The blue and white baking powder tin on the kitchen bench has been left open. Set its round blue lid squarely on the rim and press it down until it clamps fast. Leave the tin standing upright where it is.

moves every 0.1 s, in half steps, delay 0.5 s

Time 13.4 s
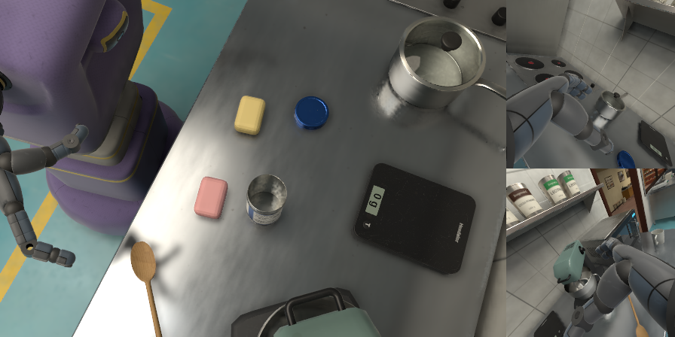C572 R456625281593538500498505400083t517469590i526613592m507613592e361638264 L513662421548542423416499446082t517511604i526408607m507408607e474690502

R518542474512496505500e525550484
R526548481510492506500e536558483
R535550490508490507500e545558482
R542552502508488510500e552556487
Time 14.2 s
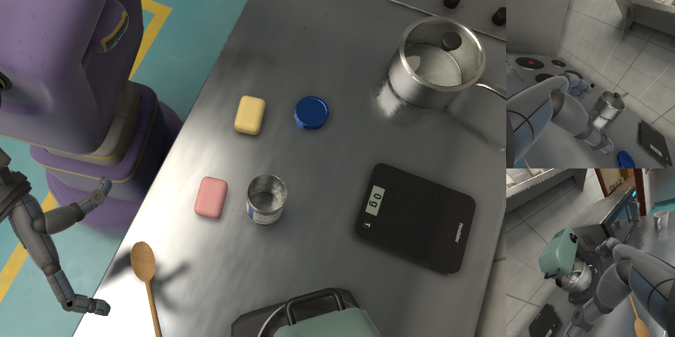C572 R463640269590542510501520402083t517469590i526613592m507613592e369658257 L513662421548542423416499446082t517511604i526408607m507408607e474690502

R563530568492476511500e592522509
R561528578488474511500e592514513
R559522582484474509500e588506518
R553516585482474508500e582498521
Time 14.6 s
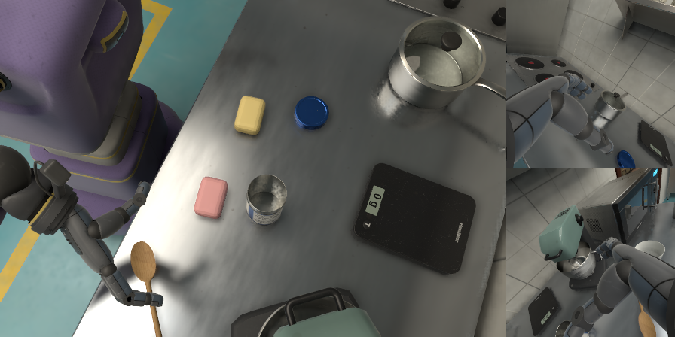C572 R475652273585548523512524404083t517469590i526613592m507613592e381669255 L512662421548542423416499446082t517511604i526408607m507408607e474690502

R545512587479474507500e577492524
R537508584479476507500e572486527
R531506577478480505500e563482527
R525504571478482505500e559480529
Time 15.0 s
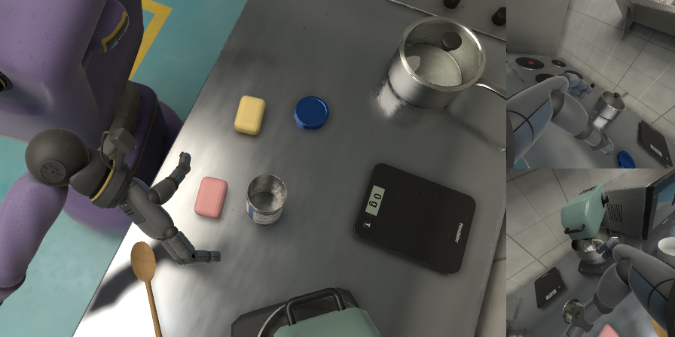C572 R489659289575557534528519406083t517469590i526613592m507613592e400674256 L513662421549542423416499446082t517511604i526408607m507408607e474690502

R519502563480484504500e548480526
R515500553482486501500e537482521
R510500543484490500500e532486521
R506500531488492502500e525488516
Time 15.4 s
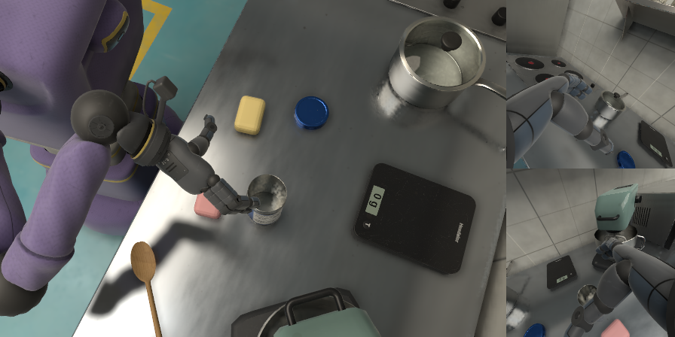C572 R498663307565567537544507411083t517469590i526613592m507613592e417672261 L513662421549542423416499446082t517511604i526408607m507408607e474689502

R503498521492494502500e515488510
R502498512496496500500
R498498505
hold
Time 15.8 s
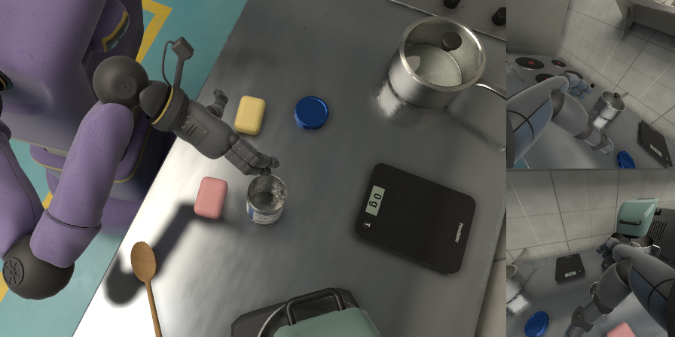C572 R503664319559573534554495416083t517469590i526613592m507613592e427668267 L513662421549542423416499446082t517511604i526408607m507408607e474689502

hold
hold
hold
hold
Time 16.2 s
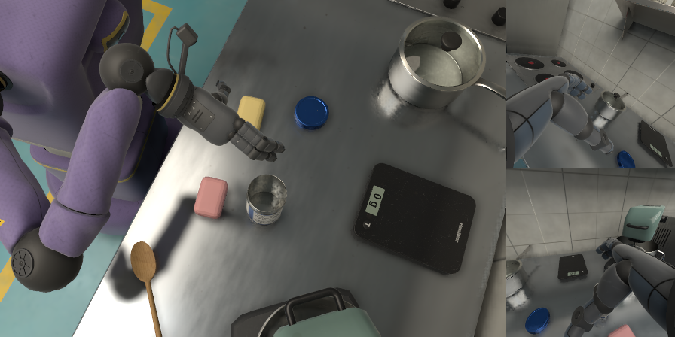C572 R504664323557576531557491418083t517469590i526613592m507613592e431665269 L513662421549542423416499446082t517511604i526408607m507408607e474689502

R496496500
R496494500
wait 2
R499500503t500500501i500499501m500499501
R508508510498498501500t500504505i500495504m500495504
R519520522497496504500
R532536533496494505500i500495504m500495504
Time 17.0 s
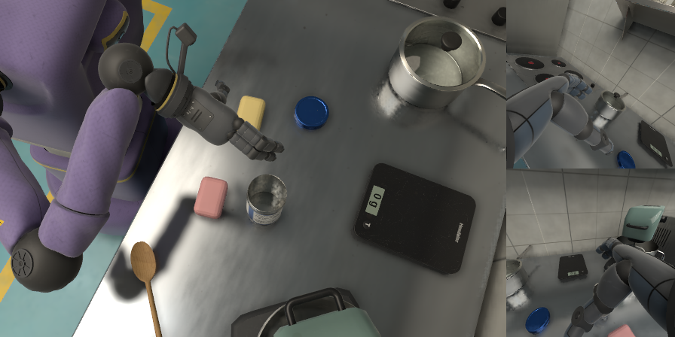C572 R503664323557576532557491418083t517469590i526613592m507613592e431665269 L513662421548542423416499446082t517511604i526408607m507408607e474689502

R542550543496492505500t500502502i500495504m500495504
R548562549497490506500t500502501i500497503m500497503
R551570552496488509500t500501500i500499500m500500501
R551574552495488507500t500504502i500495502m500497501
R550578550495488507500t500501501i500499500m500499500
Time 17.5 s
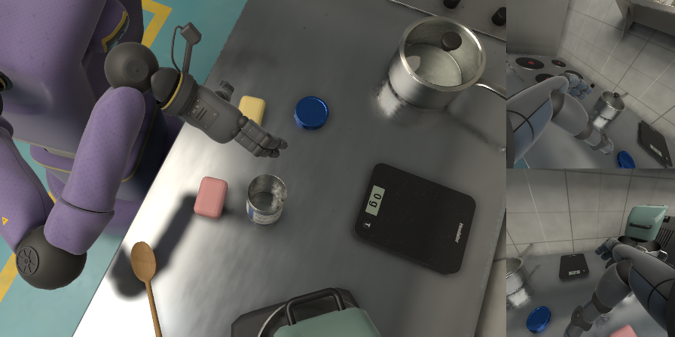C572 R506666325556577532558491419083t517472593i526609595m507609595e433666271 L513662421549542423416499446082t517511604i526408607m507408607e474689502

R547580547493488508500t500502501i500496502m500498501
R542580543495488507500t500508504i500492503m500496502
R534570536497490506500t499500500i500500501m500501500
R524556528496492505500t500499500i500503499
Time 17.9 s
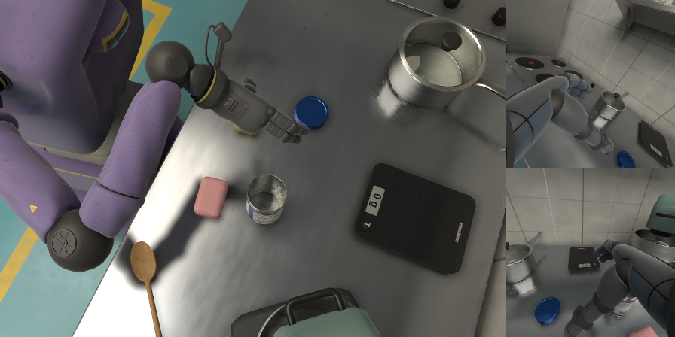C572 R516680335549581533565492424083t517474595i526605598m507605598e441671278 L513662421549542423416499446082t517511604i526408607m507408607e474689502

R515540519497494504500
R508524511t500498499
R503514505
R501506502500498500500
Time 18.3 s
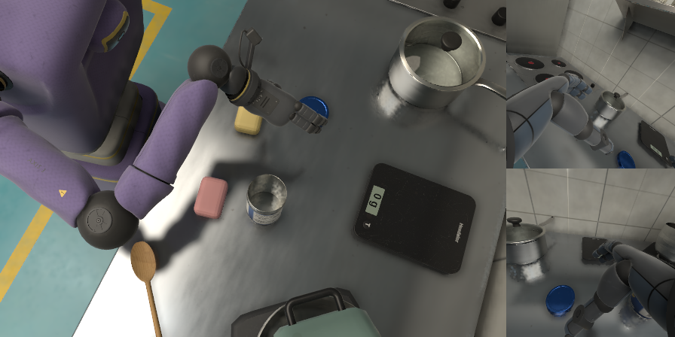C572 R526698346541585533572493431083t517477597i526602600m507602600e448678287 L513662422548542423416499446082t517511604i526408607m507408607e474689502

R500500500
hold
hold
R504512503t500505503i500495503m500495503
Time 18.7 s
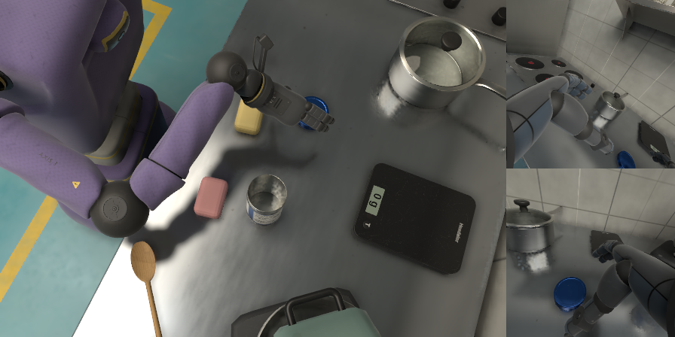C572 R531707350537587534575494434083t517477597i526604599m507604599e450682291 L513662422549542423416499446082t517511604i526408607m507408607e474689502

R509528509
R516542512i500495503m500495503
R518546515i500495503m500495503
R515544515500502500500t500501501
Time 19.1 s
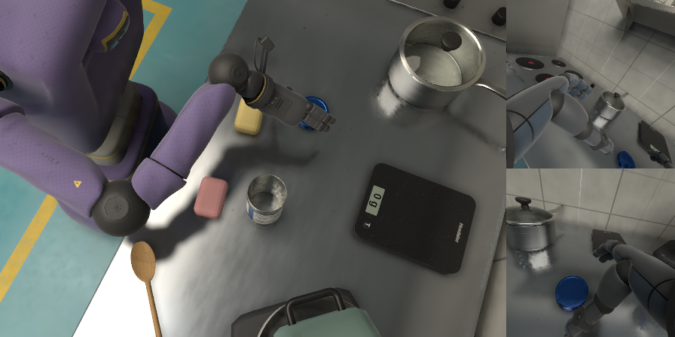C572 R531709351536587534576494435083t517476597i526605599m507605599e450682292 L513662422548542423416499446082t517511604i526408607m507408607e474689502

R511534512t500501501
R509522509t500502501
R506512506t500503502
R501506502t500504501i500495501m500498501
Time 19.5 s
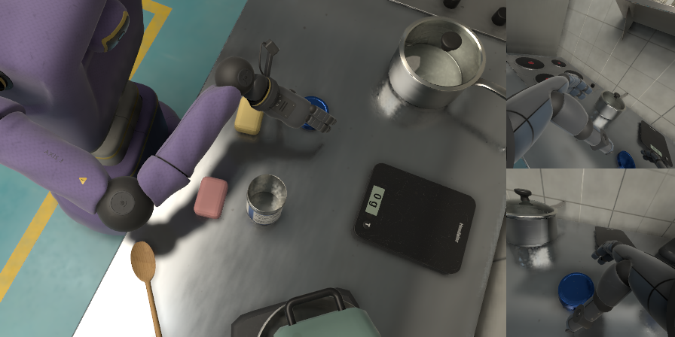C572 R534716353536587534576494435083t517481599i526600602m507600602e451685294 L513662422548542423416499446082t517511604i526408607m507408607e474689502

R498502501t500501501i500500501m500500501
hold
hold
hold
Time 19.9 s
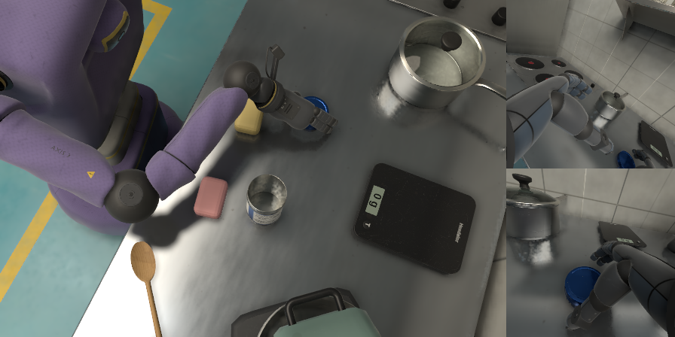C572 R537723355536587534575494434083t517483601i526596604m507596604e453688298 L513662422548542423416499446082t517511604i526408607m507408607e474689502

hold
R497500499t500505502i500492502m500492502
R496502497t500514504i500486502m500486502
hold
R497498499i500487500m500487500
Rt500501500i500489500m500494500
Rt500499499i500497500m500499500
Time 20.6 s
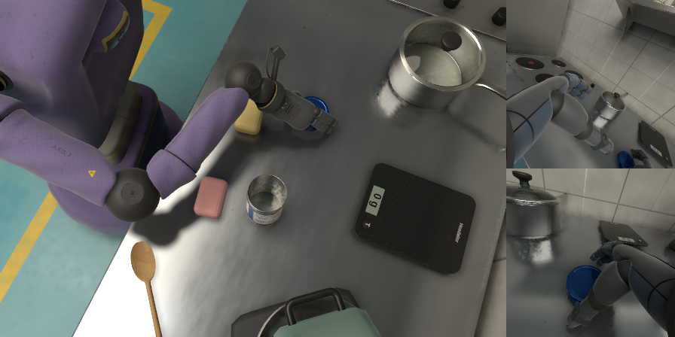C572 R537724356537587533575494434083t517484602i526596605m507596605e453689299 L513662422548542423416499446082t517511604i526408607m507408607e474689502

Rt500510502i500493501m500499501
Rt500519502i500489500m500498500
Rt500518503
Rt499522503i500482498m500490499
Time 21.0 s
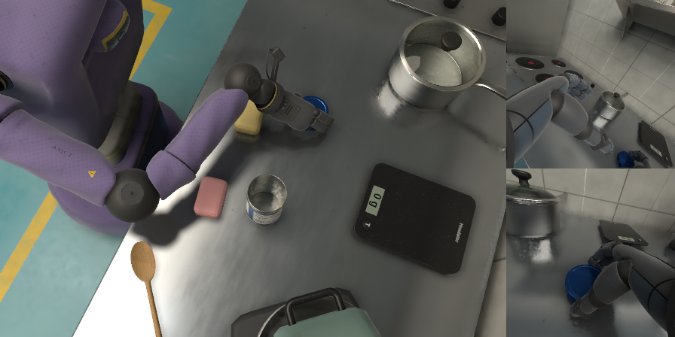C572 R537724355537587533575494434073t517495605i526584607m507584607e453689299 L513662422548542423416499446082t517511604i526408607m507408607e474689502

Ri500481498
hold
R497494499
R496482497
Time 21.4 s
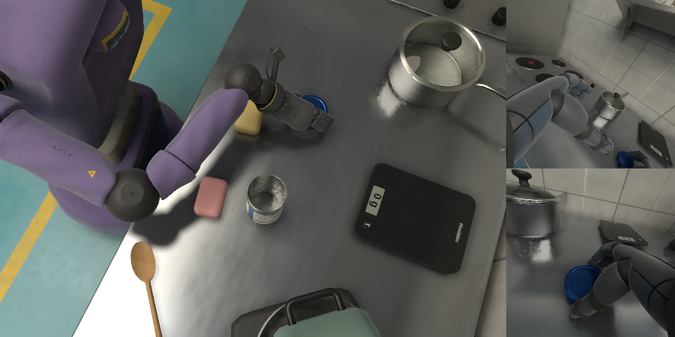C572 R537724355537587533575494434072t517494605i526582607m507582607e453689299 L513662422548542423416499446082t517511604i526408607m507408607e474689502

R496464493
R492444482
R487432468
R482426451
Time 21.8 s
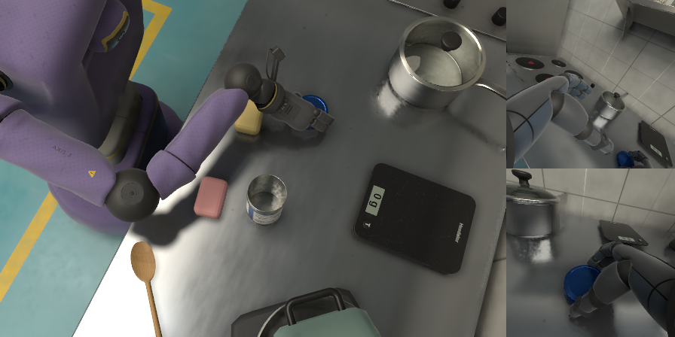C572 R537724355537587534575494434071t517494606i526580606m507580606e453689299 L513662422548542423416499446082t517511604i526408607m507408607e474689502

R479426436
R477430428
R474440423
R471448418
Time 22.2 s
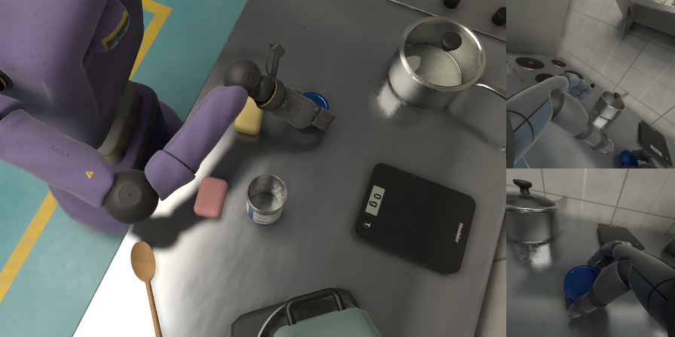C572 R537718354537587533575494434071t517494606i526580606m507580606e453686297 L513662422548542423416499446082t517511604i526408607m507408607e474689502

R471454413498498501500
R472460411
R472468412500500500500
R474476423
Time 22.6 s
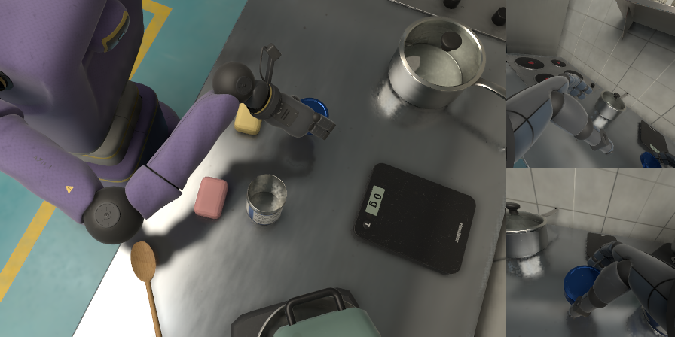C572 R533703341537587534575494434071t517494606i526580606m507580606e448678287 L513662422548542423416499446082t517511604i526408607m507408607e474689502

R477484437
R485490456
R489494472
R494498485t498522503i500484499m500492500
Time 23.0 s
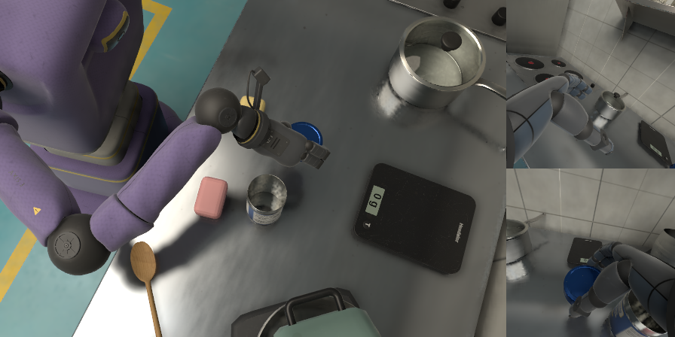C572 R527693323536587533575494435071t517494606i526580606m507580606e437674274 L513662421548542423416499446082t517511604i526408607m507408607e474689502

R496498493
R496498497
hold
hold
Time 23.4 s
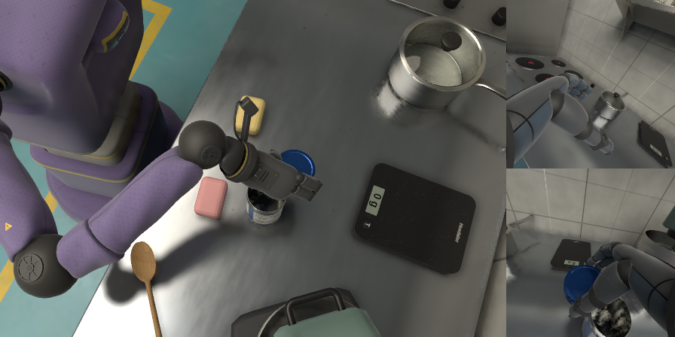C572 R523690309536587534575494434071t517494606i526580606m507580606e428672267 L513662421548542423416499446082t517511604i526408607m507408607e474689502

hold
hold
hold
hold
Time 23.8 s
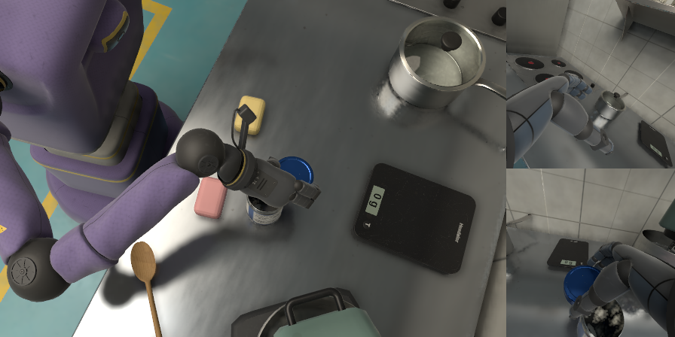C572 R522690307536587534575494434071t517494606i526580606m507580606e426672266 L513662421548542423416499446082t517511604i526408607m507408607e474689502

R499496503
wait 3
R482498492
R465502483502500499500
R453508478504500498500
R454514479504500500500
R466514484
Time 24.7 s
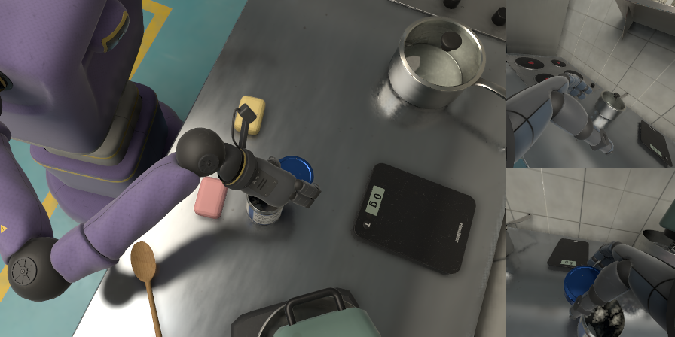C572 R522690307536587534575494434071t517494606i526580606m507580606e427672266 L513662421548542423416499446082t517511604i526408607m507408607e474689502

R478512489502500499500
R488510495
R496508500500498500500
R498508501501492502500
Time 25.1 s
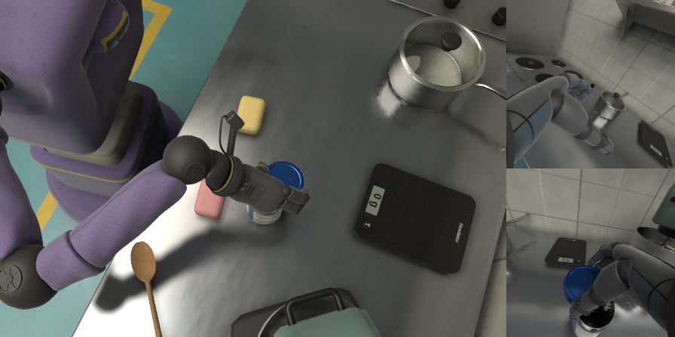C572 R516691304537586534575494434071t517494606i526580606m507580606e420673263 L513662421548542423416499446082t517511604i526408607m507408607e474689502

R500504500500488500500
R500502500500486500500
R500502500500486500500
R500502500500490500500
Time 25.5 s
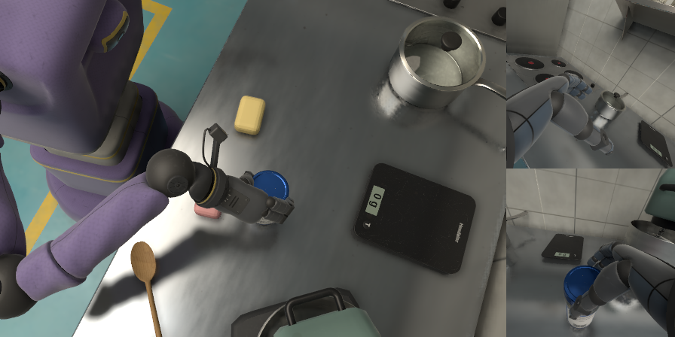C572 R511694301537586536575495434071t517494606i526580606m507580606e414674260 L513662421548542423416499446082t517511604i526408607m507408607e474690502

R498498501
hold
hold
R498504501t499532502i500477497m500488500
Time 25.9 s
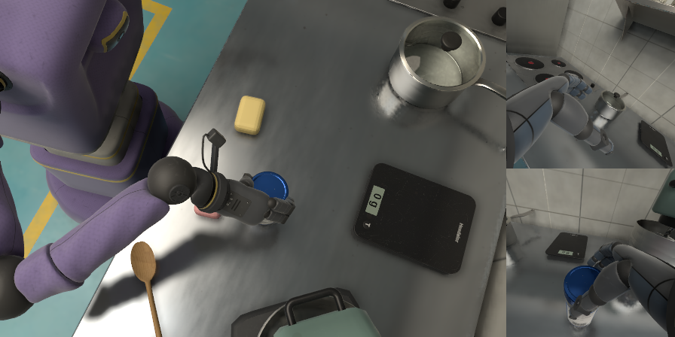C572 R512696301534586539580496440071t517494606i526580606m507580606e413675260 L513662421548542423416499446082t517511604i526408607m507408607e474690502

R498512501t500536501i500474496m500487499
R498518501
R498518501t500536501i500474496m500487499
R498522501t499536501
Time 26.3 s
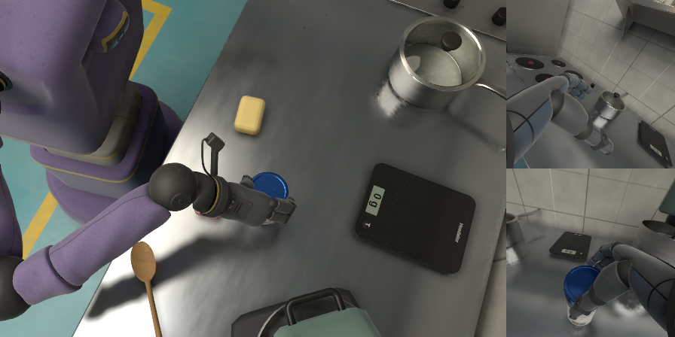C572 R512696301532586540583496444071t517494606i526580606m507580606e413675260 L513662421548542423416499446082t517511604i526408607m507408607e474690502

R496530502 L498498501
R498534501t497535501
R499538503t499537501m500485499
hold
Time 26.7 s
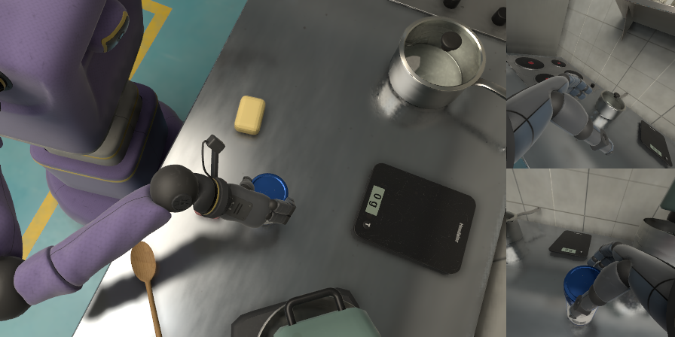C572 R512698301532586540582496444070t518494606i526580606m507580606e412676260 L513662421548542423416499446082t517511604i526408607m507408607e474689502

hold
R497522504t497535501i500476496m500486499
R497506504t496529502i500479497m500488499
R497498504t496521503i500485499m500491500
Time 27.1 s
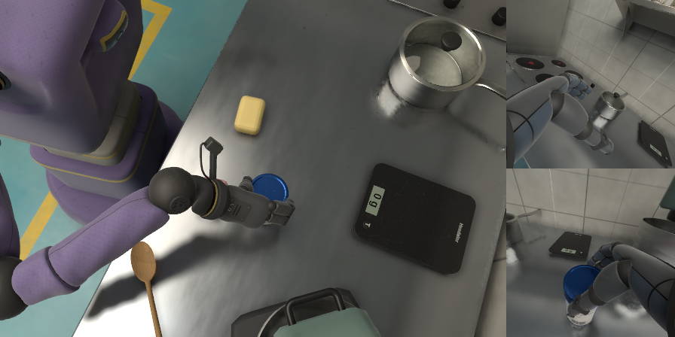C572 R512699301534585541582494444070t520494606i526580606m507580606e412676260 L512662422549542423416499446082t517511604i526408607m507408607e474689502

R497492504t496520503m500492500
R496492505t498521503
hold
hold
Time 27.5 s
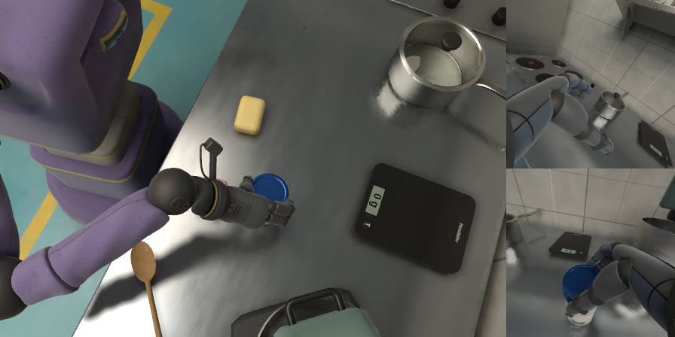C572 R512699301534585541582494444070t522494606i526579606m507579606e412676260 L512662422548542423416499446082t517511604i526408607m507408607e474690502

R498494501
Rt501521503
hold
hold
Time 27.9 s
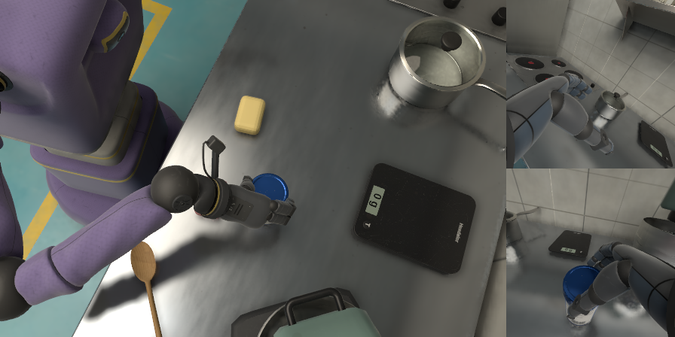C572 R512699301532586540582496444071t519493606i526579606m507579606e413676260 L513662421548542423416499446082t517511604i526408607m507408607e474690502

hold
Rt500516503i500489500m500494500
R498498501t500505501i500496500m500498500
R498500501t500499500i500501500m500501500
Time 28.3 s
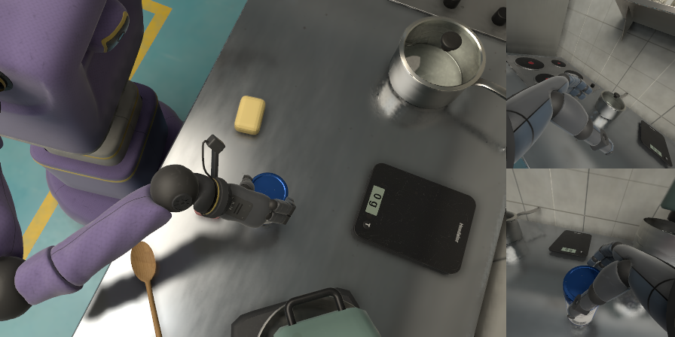C572 R512699301532586540582496444071t519493606i526579606m507579606e413676260 L512662421549542423416499446082t517511604i526408607m507408607e474689502

Rt500497499i500503500m500503500
R497496499t500496498i500505500m500505500
R497490499t498486493i500517497m500520496
R496478500t495487493m500517496
R496466500t497494497m500512497
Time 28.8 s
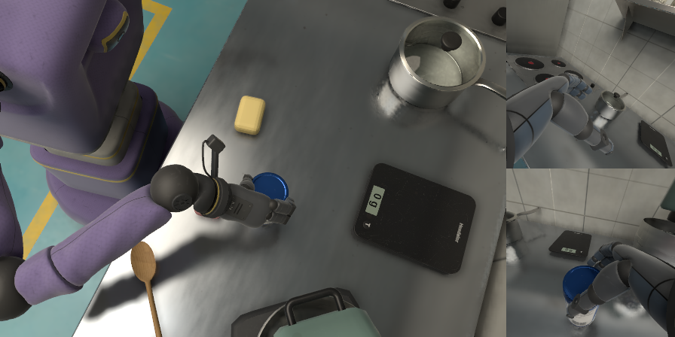C572 R512698301532586540582496444071t521493606i526580606m507580606e413676260 L512662421548542423416499446082t517511604i526408607m507408607e474689502

R492452493t499502501
R485438485t500504502m500501500
R479434478t500502501
R475438475t500501500
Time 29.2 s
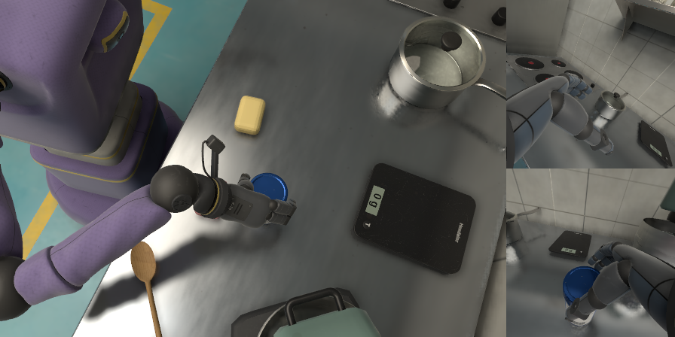C572 R512698301532586540582496444083t520487603i526587606m507587606e413676260 L512662421548542423416499446082t517511604i526408607m507408607e474689502

R477446474
R480456479
R485466485
R491476491
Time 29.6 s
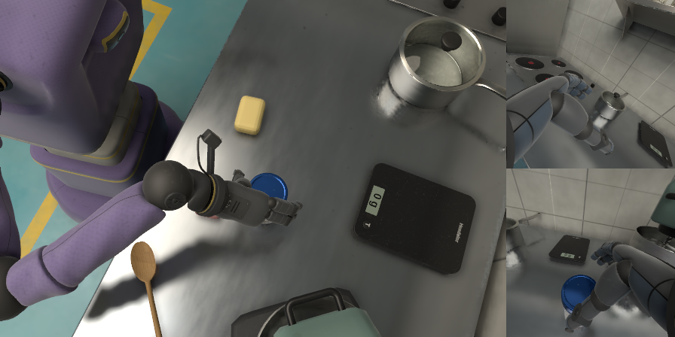C572 R510689300532586540582496444083t517482601i526598603m507598603e412672259 L513662421548542423416499446082t517511604i526408607m507408607e474689502

R494486494
R496494500499500498500
R496498502
R498498501
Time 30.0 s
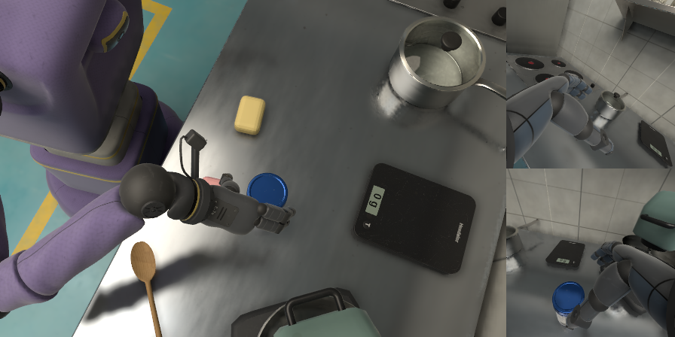C572 R506677294532586540582496443083t517483601i526598603m507598603e408668258 L512662421548542423416499446082t517511604i526408607m507408607e474689502

hold
hold
hold
hold
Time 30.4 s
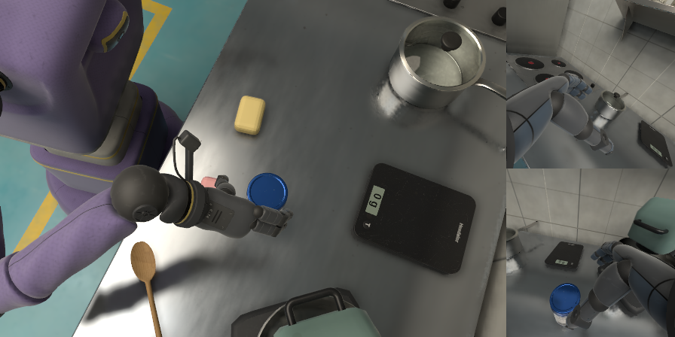C572 R505674293532586540582496444083t517483601i526598603m507598603e407668258 L513662421548542423416499446082t517511604i526408607m507408607e474689502

hold
hold
hold
hold
